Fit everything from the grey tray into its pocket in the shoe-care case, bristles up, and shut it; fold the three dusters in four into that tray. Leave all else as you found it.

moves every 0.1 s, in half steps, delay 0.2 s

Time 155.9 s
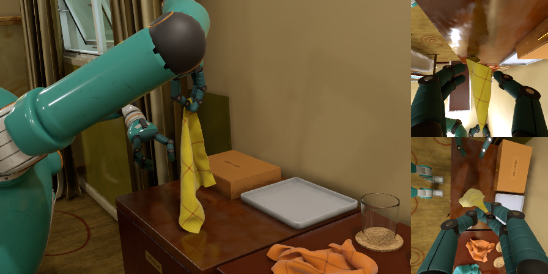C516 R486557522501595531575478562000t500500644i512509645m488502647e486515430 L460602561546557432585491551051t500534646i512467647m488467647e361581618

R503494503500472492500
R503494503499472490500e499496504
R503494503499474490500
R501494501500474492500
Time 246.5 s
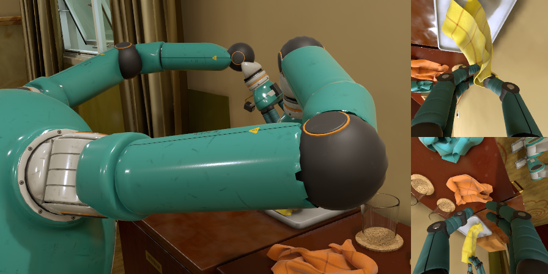C516 R536581443504596527400505497022t500480645i512519646m488519647e527541355 L550582535553583483564474572000t500505646i512492646m488491647e445532556

L527524516507508493500
L525526515507508493500
L524528516507508493500
L524528516506508492500
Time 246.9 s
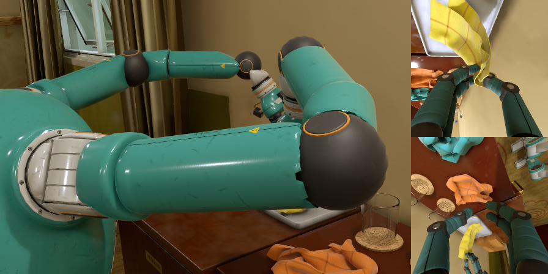C516 R536581443504596527400505497022t500480645i512519646m488519647e527541355 L556587539556582484567467567000t500505646i512492646m488491647e449537554

L522530515506508492500
L522530515507508493500
L521530513507508493500
L520532512506508492500
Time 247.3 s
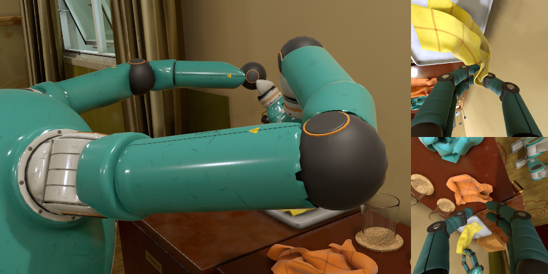C516 R536581443504596527400505497022t500480645i512519646m488519647e527541355 L561594542559579484569460561000t500505646i512492646m488491647e452543552

L515534510506508492500
L513530510504508493500
L510522507504506496500
L507514504
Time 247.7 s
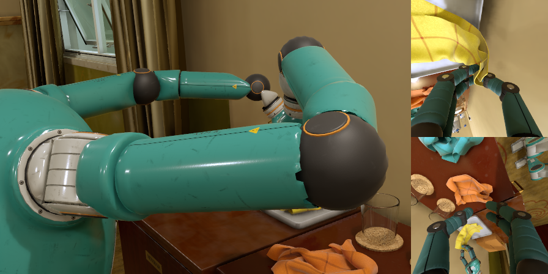C516 R536581443504596527400505497022t500480645i512519646m488519647e527541355 L565600545562577484570454554000t500504646i512492646m488492647e455549551

L503506503501502499500
hold
hold
hold
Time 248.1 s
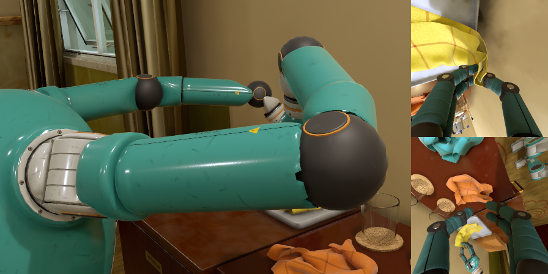C516 R536581443504596527400505497022t500480645i512519646m488519647e527541355 L567604546563576484571452551000t500504646i512492646m488492647e456552549

hold
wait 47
L497492497499498501500
L493482496497498503500
L487466493496498504500
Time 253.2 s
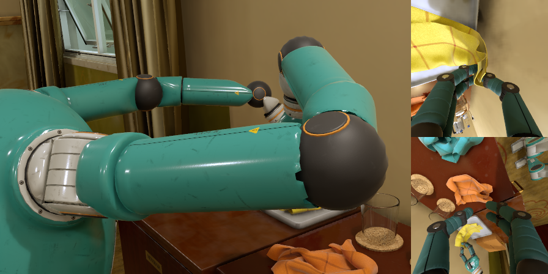C516 R536581443504596527400505497022t500480645i512519646m488519647e527541355 L567604546563576484571451551000t500504646i512492646m488491647e456552549

L483454491496496507500
L480442488494494508500
L476440487493494510500e487452507
L473442484491494511500
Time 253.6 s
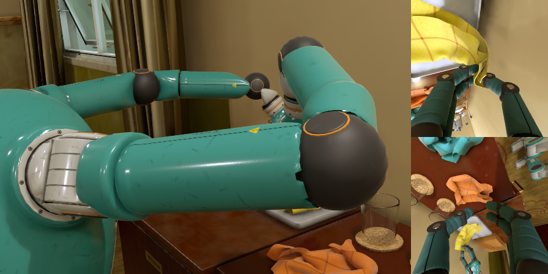C516 R536581443504596527400505497022t500480645i512519646m488519647e527541355 L564597544561577483571455554000t500504646i512492646m488491647e454548551

L469442482491494511500
L466446480493494510500
L464448480493494510500
L462450478491494508500
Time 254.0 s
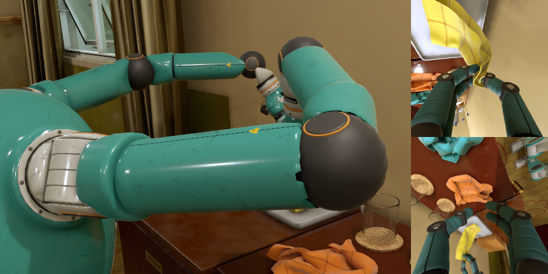C516 R536581443504596527400505497022t500480645i512519646m488519647e527541355 L559585541556581481572464560000t500504646i512492646m488491647e451538553

L462450475491492508500
L461452477493492510500
L459456475491494511500
L458464474491494508500
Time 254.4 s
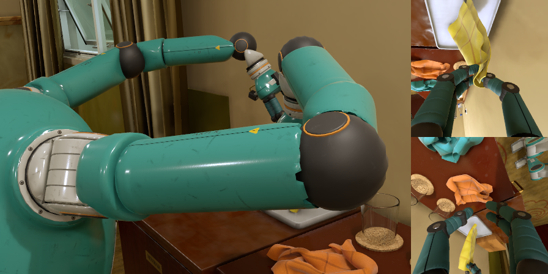C516 R536581443504596527400505497022t500480645i512519646m488519647e527541355 L550574536552583480570472565000t500504646i512492646m488491647e446530555

L454474472493494507500
L447486471493494507500
L444492468493494507500
L443496466494494506500e460476513
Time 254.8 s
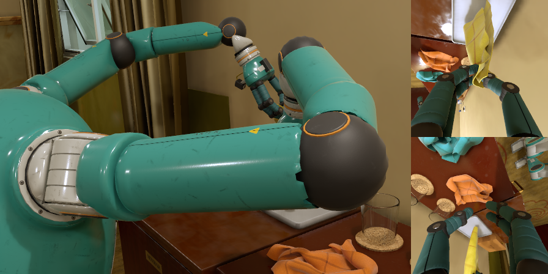C516 R536581443504596527400505497022t500480645i512519646m488519647e527541355 L541566530548585477568480570000t500504646i512492646m488491647e440524557

L443496466494494506500e460480513
L443496466494494506500e460484513
L444498468493494507500
L447498471494494506500
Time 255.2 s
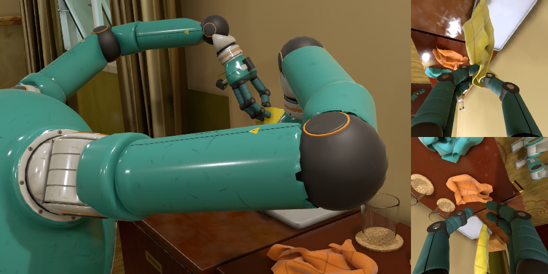C516 R536581443504596527400505497022t500480645i512519646m488519647e527541355 L529565523546586476565486574000t500504646i512492646m488491647e431520561

L450506471494496506500
L454508472496496504500
L458510474497498503500
L461510477497498503500
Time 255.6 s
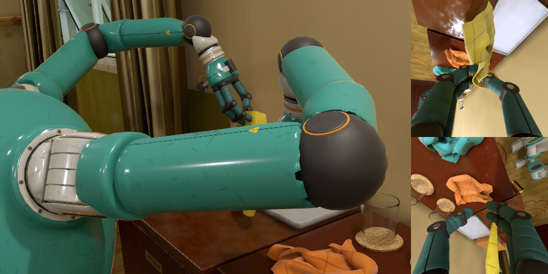C516 R536581443504596527400505497022t500480645i512519646m488519647e527541355 L517565517544586474563491578000t500504646i512492646m488491647e424518563

L461512477496498504500
L462512478
L465510478497498503500
L473508484
